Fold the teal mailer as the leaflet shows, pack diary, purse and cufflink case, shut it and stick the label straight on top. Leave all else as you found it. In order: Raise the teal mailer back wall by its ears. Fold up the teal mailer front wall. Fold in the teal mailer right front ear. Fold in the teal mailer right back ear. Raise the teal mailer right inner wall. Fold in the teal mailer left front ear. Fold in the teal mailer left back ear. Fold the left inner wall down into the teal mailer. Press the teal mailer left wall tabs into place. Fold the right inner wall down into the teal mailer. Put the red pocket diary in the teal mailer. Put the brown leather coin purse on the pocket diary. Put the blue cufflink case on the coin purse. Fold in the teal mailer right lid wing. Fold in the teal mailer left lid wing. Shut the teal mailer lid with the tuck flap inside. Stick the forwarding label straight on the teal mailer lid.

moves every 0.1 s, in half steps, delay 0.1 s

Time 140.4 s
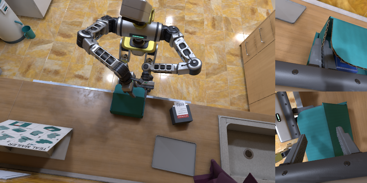C568 R507732340535593487485492402060e435687399 L520751332490529405401495509002e593711376

R513514498
R510508498
hold
hold
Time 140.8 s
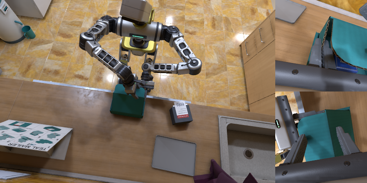C568 R510734339536592487486492401060e438689397 L520751332490530405401495509002e593711376

hold
hold
L498502499500500500518
hold
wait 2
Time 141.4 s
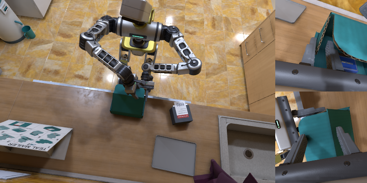C568 R510734339536592487485491401061e438689397 L520751332490530405401495509020e593711376

L502498504
L503492521
L505486541
L505484549e496488502
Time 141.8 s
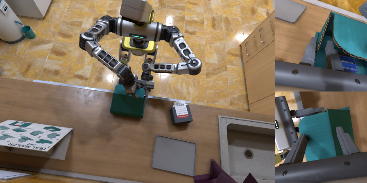C568 R510734339536592487485491401060e438689397 L520750334490530405401495509020e593711376

L505486546e492478501
L502492528e492480501
Le494490500
L500500500
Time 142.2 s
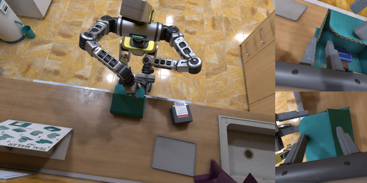C568 R510734339536592486485491401060e438689397 L521747343490529405401494509020e592708376

hold
hold
hold
L541510493521506510480e577492536
L580520487541514517500e651496584
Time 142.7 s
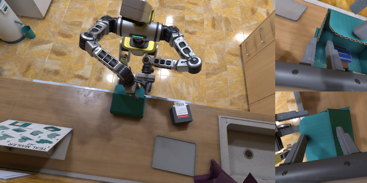C568 R510734339536592487485491401060e438689397 L521747343490529405401495509020e592707376

L580524468553518521500e651502603
L552526442559520524500e599504584
L522520422557520525500e545500543
L500516416551518523500e497500497
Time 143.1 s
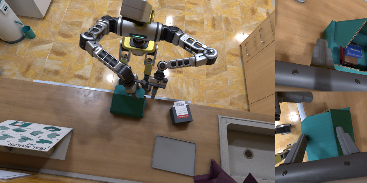C568 R510734340536592487485491401061e438689397 L535753335474559424404477515000e619707393

L485516413547518519500e466512463
L472522416543522518500e447526445
L461526422537526516500e433534437
L449530433526532512500
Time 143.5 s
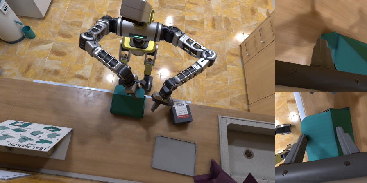C568 R510734339536592487485491401061e438689397 L533756317455576453411457516000e614710388

L440536444518538510500
L425540465515534507500
L406540490517520504500
L423530513521510500500
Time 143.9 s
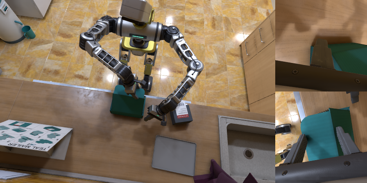C568 R510734339536592487485491401061e438689397 L521763304441578479420447528000e594719375

L465516528524504497500
R502512501497500500500 L498506524518500497500
R502530504493500502500e488496505 L502502513
R499542504487500502500
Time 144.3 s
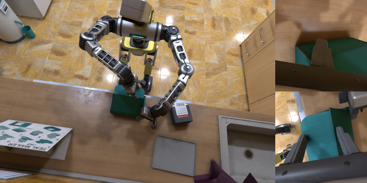C568 R510735340536592486485491402060e438690397 L511767308441580494421443523000e583721372

R499544504485502503500 L499502502501500498500
R498544499479502503500 L500502500
R500540494473500504500
R499538489479500503500
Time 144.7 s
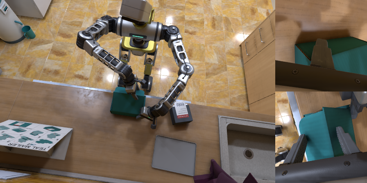C568 R510744340534591475485479404061e434688398 L511768309441581495420444522000e583721372

R497538482487500502500
R498538487490500502500
R498538499487500502500
R499530507496500502500
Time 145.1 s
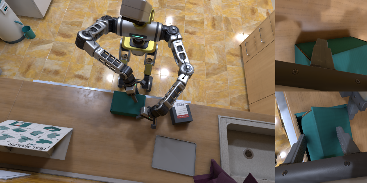C568 R510751338532587464486467407061e434689398 L511768309441581495420444522000e583721372

R501520508511500499500
R502512507523500498500
R502510507527500496500
R502508507521500497500
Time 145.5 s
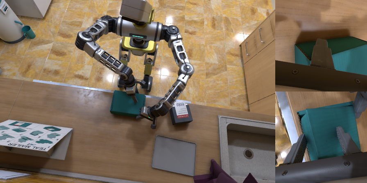C568 R510755340533589467486470406061e434691398 L511767309441581495420444522000e583721372

hold
R500504503
hold
hold
R500508503508500499500 L515492492
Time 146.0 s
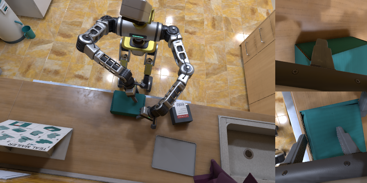C568 R510755340534590474485478404061e434693396 L511768309441581495420444522000e583721372

R500512506518500497500 L537480479
R502516507523500498500 L555472476496496499500
R500516506521500497500 L562470489490488494500
R500514503518500497500 L563466504484484491500
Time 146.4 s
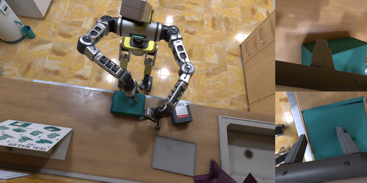C568 R510757341535592483485488402060e435696395 L518764305442581493420444522000e585720372

R500512503514500499500 L562464514484484491500
R500512503511500499500 L561466518485484493500
R500512500511500499500 L558466521485484493500
R500510500511500499500 L559468524487486491500
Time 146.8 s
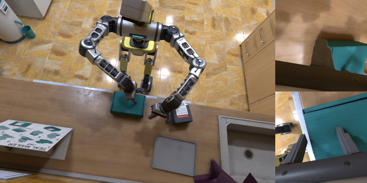C568 R510759341537593492485498401061e436700393 L532756307448582476414452518000e602713379

R500510500511500499500 L557468525488488492500
R500508500508500499500 L543476518491490495500
L519488508
hold
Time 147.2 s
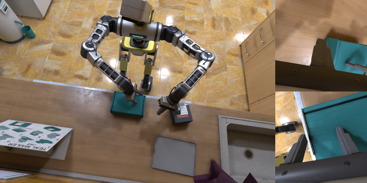C568 R510761342537593498485504401061e437702392 L543750312455582464411457514000e613709388

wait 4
L498502499
hold
L500500497
hold
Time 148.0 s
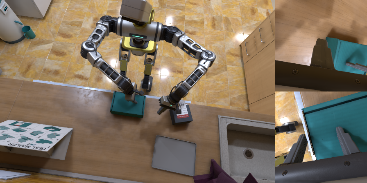C568 R510761341537593498485504401060e437702392 L543750313456582464410458514000e613709388

hold
R504484501501500498460 L523490519490516475540
R509466502501500498460 L547478540479532453540e521468528
R506452502501500498460 L556472548474540444540
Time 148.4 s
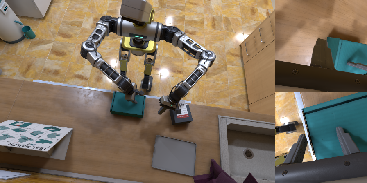C568 R510760341537593499485505401059e437702392 L545749314460584463409464519000e614708389

R497454500500500500472e503474508 L556478545474540444512
R483460496495498496500 L554488541474540444500
R468464494489498491500 L554494541474540444500
R451468493486498486500 L556502545474538444500
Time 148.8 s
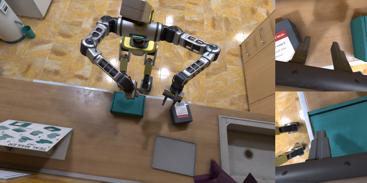C568 R509751341539592498485504401000e437697394 L557744323483587454413509549042e620703396

R440472491485498484500 L557510551474538444500
R427474490483498486500 L559516558474538444500
R420476489483498486500 L559522561474538444500
R410480489485498484500 L553528555474538444500
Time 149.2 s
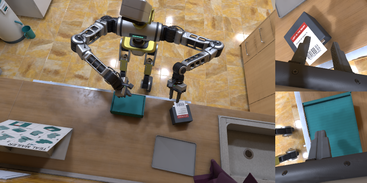C568 R497744340548587488487493401000e422698400 L570746334503579438444552564042e629707407

R401482489486498486500 L545532546477536446500
R387480488483500486500e429524552 L530538526484528460500
R381480485483500486500e436528553 L518542507490516478500
R398486487486498488500e454526542 L506538492495506490500
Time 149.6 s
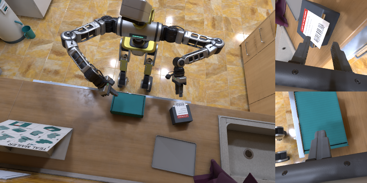C568 R475739337558579478486483403000e405703410 L579753344512564424485577562042e637717419

R426492492489498491500e470520529 L500530487
R461496496 L499516492
R488498498498500499500
L501500498
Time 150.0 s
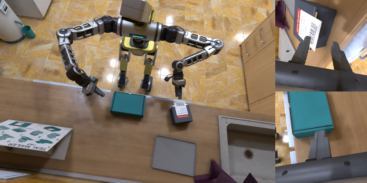C568 R458737336563572472486476404000e398708418 L580759342513561422490579561042e636718419

hold
R500500500 L500500497
L502502486
L506504471500502500500
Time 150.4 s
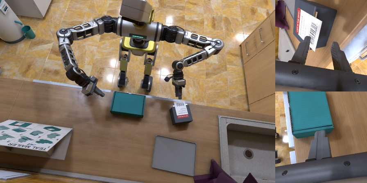C568 R458737335563572472486476404000e398708417 L580759342513561422490579561042e636718419

L507506464
L506504465e492484485
L503502471e492484485
L503500479e496496489
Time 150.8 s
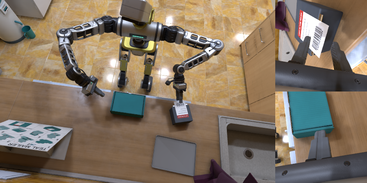C568 R459737335563572472486476404000e398708417 L581760335512562422491579561042e635716416

L502502488e500502494
L503502497e500498500
hold
hold
